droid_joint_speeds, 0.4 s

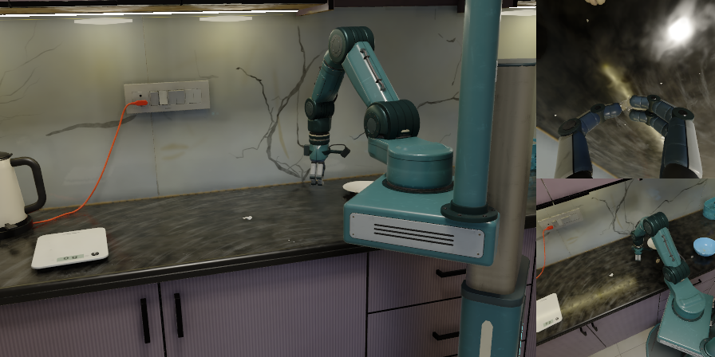R joints 49 -13 36 109 -3 31 -137, 422 -310 946, 4 -6 -100, -22 97 -7, 8, tips 0 -12 108, 10 11 109, -10 10 109. Torso joints 751. Camera -176 1020 1349, 48 -84 -25, -87 -49 -3

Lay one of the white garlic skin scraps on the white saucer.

[0.28, 0.21, 0.30, -0.62, 0.08, 0.28, -0.29, 0.92, 0.000, 0.000, 0.000, 0.000, 0.000, 0.000, 0.000, 0.000, 0.000, 0.000]
